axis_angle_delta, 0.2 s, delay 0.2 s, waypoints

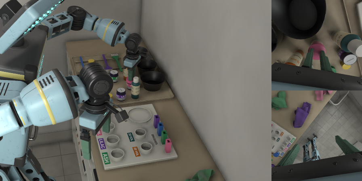R 341 -439 440, 0 0 -100, -42 -91 0, 110. L 497 443 75, 0 1 -100, -47 -88 -1, 20. Base. Camera 370 -1248 1194, 7 81 -58, 100 -6 4

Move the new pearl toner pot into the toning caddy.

right position: -0.1 -0.1 0.1; rotation: 0.08 -0.80 0.59 0.6
left position: 0.0 0.0 0.2; rotation: -0.70 -0.66 -0.26 0.5; gripper: 6.5
base: 0.0 0.1 0.0
